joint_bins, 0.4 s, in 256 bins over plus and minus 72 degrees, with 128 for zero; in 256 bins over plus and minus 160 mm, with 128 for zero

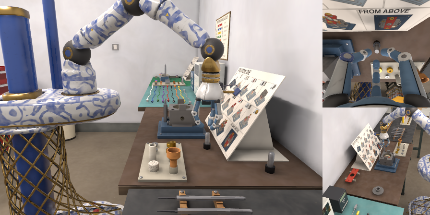R joints 36 52 -3 75 3 53 96, 509 -342 89, -1 0 -100, -71 -71 0, 26, tips 0 -21 147, 18 10 146, -18 10 146. Torso joints 571. Base. Camera 179 -1050 337, 22 95 -24, 97 -23 -1

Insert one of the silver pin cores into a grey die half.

128 129 128 127 128 128 128 46 128 128 128 128 128 128 128 128 128 128 128 128 128
